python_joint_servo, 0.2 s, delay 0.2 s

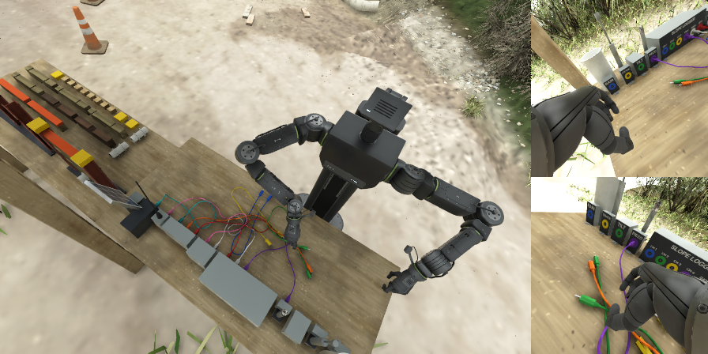R joints 86 36 -121 124 22 -48 111, 415 -13 61, -10 32 -94, 96 27 -1, 15, tips 14 20 91, 14 59 92, 5 37 62, -8 34 56, -18 33 50. L joints 107 105 -115 129 80 -47 26, 388 351 173, -2 -26 -97, -100 9 0, 15, tips 14 -20 90, 14 -59 91, 5 -36 62, -8 -34 55, -18 -33 50. Torso joints 752. Base. Camera 845 -17 1182, -48 -23 -85, -56 82 9
right.servo_j([1.495, 0.623, -2.104, 2.160, 0.381, -0.844, 1.935])
right.gripper.move(0.015)
right.move_thumb(0.014, 0.020, 0.091)
right.move_index(0.014, 0.059, 0.092)
right.move_middle(0.005, 0.037, 0.062)
right.move_ring(-0.008, 0.034, 0.056)
right.move_little(-0.018, 0.033, 0.050)
left.servo_j([1.865, 1.841, -2.002, 2.258, 1.401, -0.815, 0.447])
left.gripper.move(0.015)
left.move_thumb(0.014, -0.020, 0.090)
left.move_index(0.014, -0.059, 0.091)
left.move_middle(0.005, -0.036, 0.062)
left.move_ring(-0.008, -0.034, 0.055)
left.move_little(-0.018, -0.033, 0.050)
torso.move(0.752)
base.move(0.000, 0.000, 0.000)

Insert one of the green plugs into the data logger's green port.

right.servo_j([1.495, 0.584, -2.111, 2.147, 0.366, -0.805, 1.917])
right.move_index(0.014, 0.059, 0.091)
left.servo_j([1.866, 1.841, -2.001, 2.258, 1.402, -0.816, 0.447])
left.gripper.move(0.016)
left.move_thumb(0.014, -0.019, 0.090)
left.move_ring(-0.008, -0.034, 0.054)
